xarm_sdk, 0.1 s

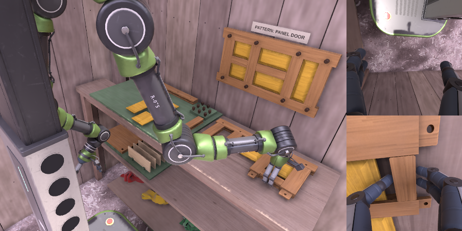R 515 -528 867, -3 0 -100, -100 1 3, 39, tips 0 -28 144, 12 28 146, -12 28 146. L 110 220 619, -17 0 -98, -98 0 17, 126, tips 0 75 145, 12 -74 147, -12 -74 147. Base. Camera -263 -681 1574, 63 56 -54, 69 -73 5
right.set_servo_cartesian([514.8, -528.2, 867.0, 178.3, 0.2, -90.6])
right.set_gripper_position(260)
right.move_thumb(0.0, -27.7, 144.3)
right.move_index(11.5, 28.0, 146.2)
right.move_middle(-11.5, 28.1, 146.2)
left.set_servo_cartesian([109.6, 220.1, 618.8, 169.9, 0.1, -90.0])
left.set_gripper_position(850)
left.move_thumb(0.0, 75.2, 145.4)
left.move_index(11.5, -74.1, 146.5)
left.move_middle(-11.5, -74.1, 146.5)
base.move(0.0, 0.0, 0.0)

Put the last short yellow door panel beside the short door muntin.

right.set_servo_cartesian([514.9, -528.4, 883.9, 178.3, 0.1, -90.6])
right.set_gripper_position(264)
right.move_thumb(0.0, -27.2, 144.4)
right.move_index(11.5, 28.1, 146.2)
right.move_middle(-11.5, 28.2, 146.2)
left.set_servo_cartesian([109.5, 220.1, 618.8, 169.9, 0.1, -90.0])
base.move(0.1, -0.2, 0.0)
